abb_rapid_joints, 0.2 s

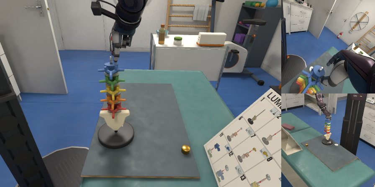R joints -18 101 -47 119 -18 17 67, 207 -299 341, -15 8 -99, 50 87 0, 21, tips 14 16 104, 13 63 105, 5 37 55, -8 35 48, -18 35 44. Torso joints 907. Base. Camera -80 -731 525, 57 63 -53, 75 -67 2
MoveAbsJ [-17.7,100.6,-47.4,119.2,-17.9,16.6,67.1], vmax, fine, tool0;
g_MoveTo 21.4;
Set_thumb [13.9,15.9,104.0];
Set_index [12.6,62.6,105.0];
Set_middle [5.4,37.1,54.7];
Set_ring [-8.2,35.5,48.0];
Set_little [-18.4,34.8,43.6];
Set_torso [907.4];
Set_base [0.0,0.0,0.0];

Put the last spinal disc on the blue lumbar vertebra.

MoveAbsJ [-16.4,102.9,-45.2,117.9,-15.9,19.1,69.9], vmax, fine, tool0;
g_MoveTo 28.3;
Set_thumb [12.9,11.1,104.0];
Set_index [12.6,67.5,105.0];
Set_middle [5.4,37.2,59.7];
Set_ring [-8.2,33.7,52.3];
Set_little [-18.3,33.4,46.6];
